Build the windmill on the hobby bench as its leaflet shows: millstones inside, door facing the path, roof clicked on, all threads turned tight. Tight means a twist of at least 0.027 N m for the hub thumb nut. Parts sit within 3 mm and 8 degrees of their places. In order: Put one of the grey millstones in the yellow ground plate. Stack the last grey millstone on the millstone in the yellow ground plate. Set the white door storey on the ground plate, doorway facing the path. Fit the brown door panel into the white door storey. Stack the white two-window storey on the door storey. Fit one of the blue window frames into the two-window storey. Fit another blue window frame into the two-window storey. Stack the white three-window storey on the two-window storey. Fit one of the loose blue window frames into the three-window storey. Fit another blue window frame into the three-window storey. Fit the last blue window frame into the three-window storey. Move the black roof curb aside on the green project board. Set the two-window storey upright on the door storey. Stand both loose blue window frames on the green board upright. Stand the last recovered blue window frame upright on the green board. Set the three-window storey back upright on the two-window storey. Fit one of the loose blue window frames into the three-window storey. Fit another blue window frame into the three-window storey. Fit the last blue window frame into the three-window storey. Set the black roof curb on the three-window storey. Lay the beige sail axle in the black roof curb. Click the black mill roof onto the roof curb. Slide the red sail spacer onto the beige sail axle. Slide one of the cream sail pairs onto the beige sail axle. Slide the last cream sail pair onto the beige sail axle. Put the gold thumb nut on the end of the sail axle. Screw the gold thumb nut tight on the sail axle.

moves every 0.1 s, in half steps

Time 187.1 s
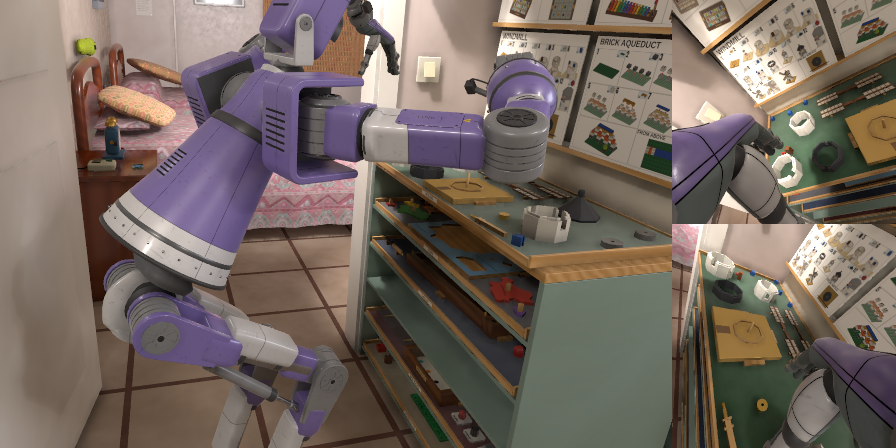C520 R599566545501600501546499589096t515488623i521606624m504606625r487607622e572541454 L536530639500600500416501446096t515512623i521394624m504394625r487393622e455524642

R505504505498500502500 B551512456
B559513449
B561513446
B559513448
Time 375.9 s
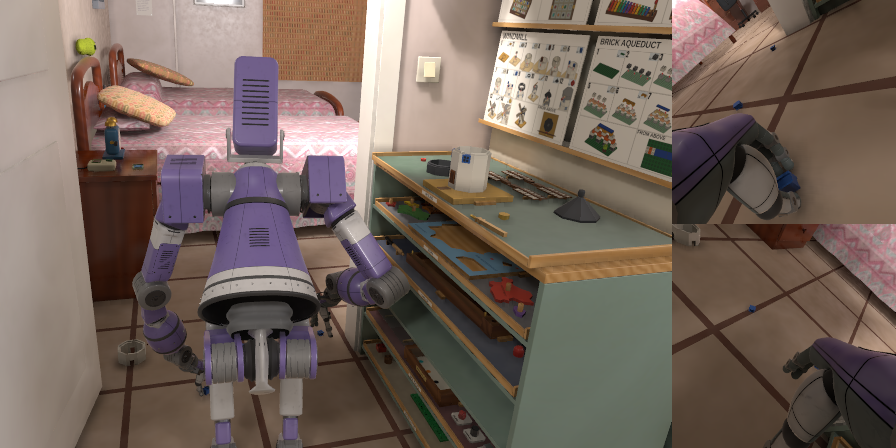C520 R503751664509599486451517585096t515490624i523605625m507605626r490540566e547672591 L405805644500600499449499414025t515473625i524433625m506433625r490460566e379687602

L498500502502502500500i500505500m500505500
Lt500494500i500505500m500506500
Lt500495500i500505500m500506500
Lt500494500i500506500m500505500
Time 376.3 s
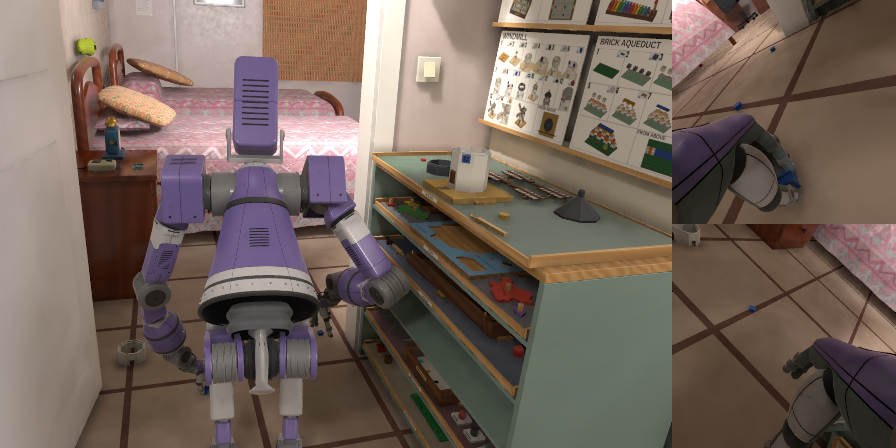C520 R503751664509599486451517585096t515490624i523605625m507605626r490540566e547672591 L404805644500600500448500414012t515466625i524439626m506439626r490460566e379687602

Lt500496498i499502499m500502498
Lt501491496i499503498m500503497r500500498
Lt501486495i499504498m500505497r500500497
L502498500i499505498
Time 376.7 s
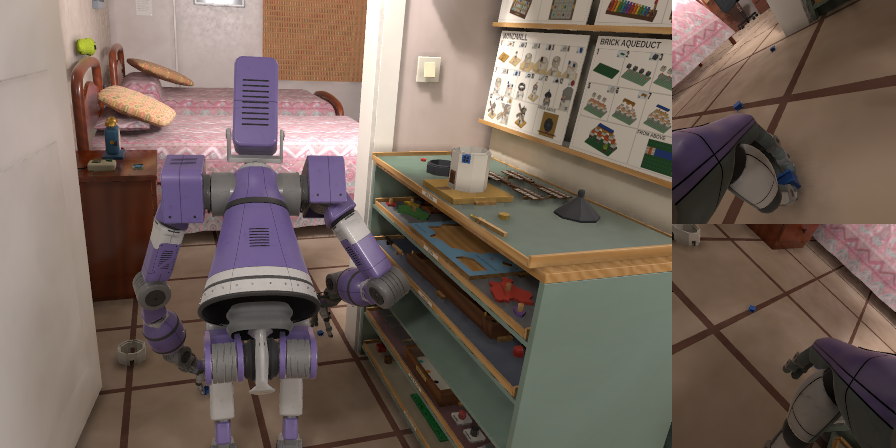C520 R503751664509599486451517585096t515490624i523605625m507605626r490540566e547672591 L404805644500600500448500414011t515465624i524439625m507439625r490460565e379687602

L500490500t501488496i499506498r500500497
L500480498m499506498r500500497
L500466498
L502452500500498498500r500500497
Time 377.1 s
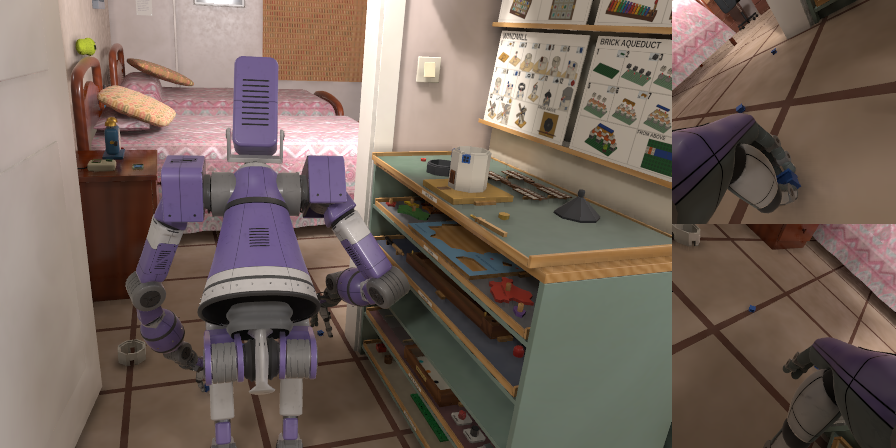C520 R503751664509599486451517585096t515490624i523605625m507605626r490540566e547672591 L405801644500600500448500414010t515465624i524440625m506439625r490460561e375686597

L500440500
L500434500r500499497
L498436502
L498444502
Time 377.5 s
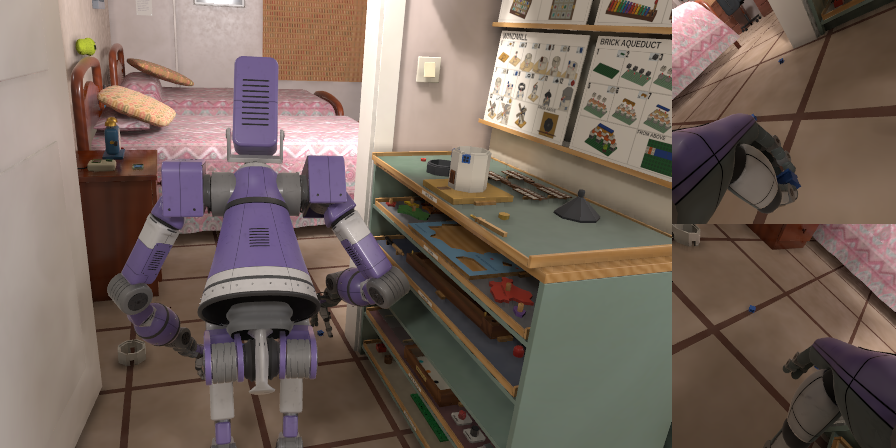C520 R503751664509599486451517585096t515490624i523605625m507605626r490540566e547672591 L405788644500600500449500414010t515465624i524440625m506439625r490459558e369681584

L500466500t501489497r500499498
hold
hold
L500500500
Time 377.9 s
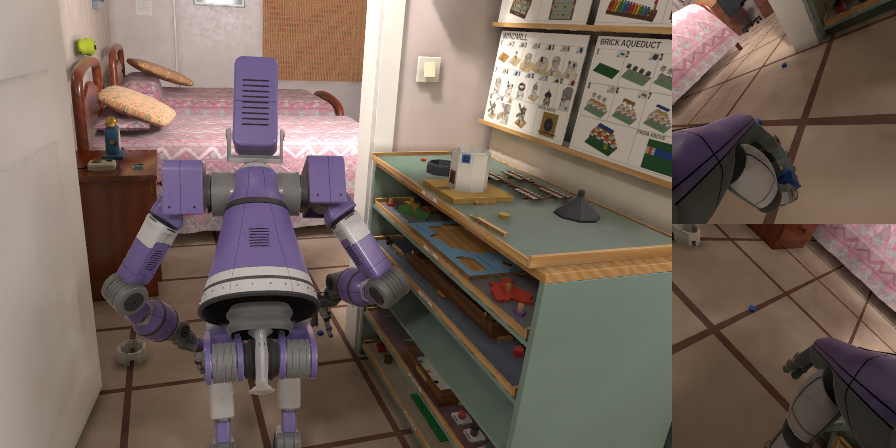C520 R503751664509599486451517585096t515490624i523605625m507605626r490540566e547672591 L404783644500600500449500414011t515465624i524440625m506440625r490458556e368680580

hold
B508503505
B523507513
B539512522
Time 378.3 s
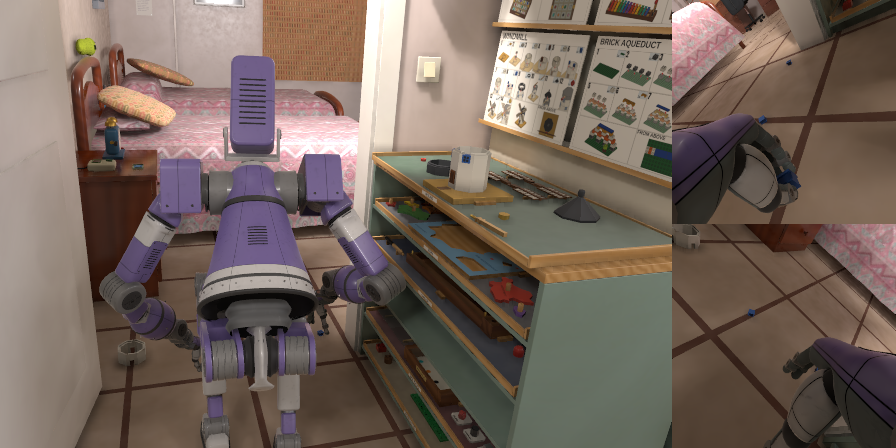C520 R498751670509599486449517584096t515490624i523605625m507605626r490540566e545672596 L400783648500600500451500413011t515465624i524440625m506440625r490458556e366680582

B550515527
B553517529
B548515527
B538512522
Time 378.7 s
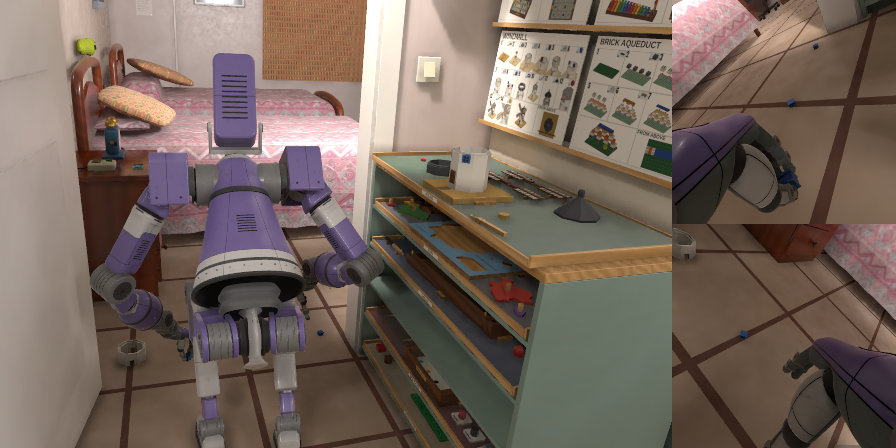C520 R481751690510599486443517580096t515490624i523605625m507605626r490540566e532672622 L385783661500600500458500409011t515465624i524440625m506440625r490458556e355680594

B524507514
B510502508
B505498514
B510495529
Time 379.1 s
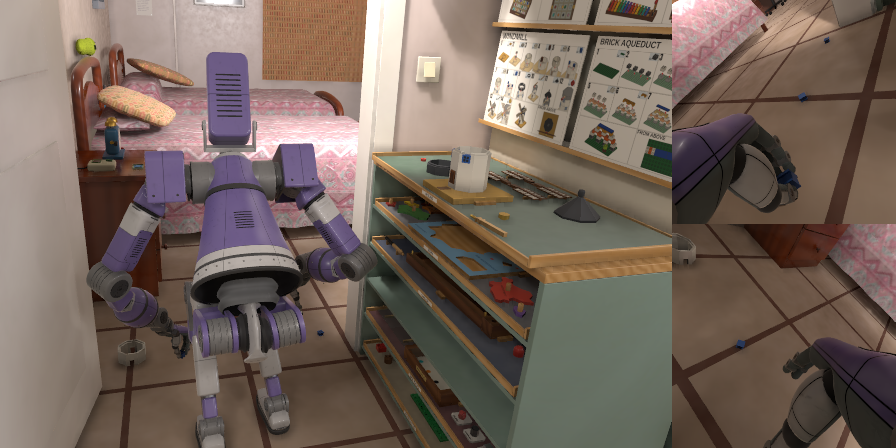C520 R473751698511599487439517577096t515490624i523605625m507605626r490540566e527672632 L378783665500600500462500407011t515465624i524440625m506440625r490458556e351680597

B518494547
B525492560
B528491567
B529491569
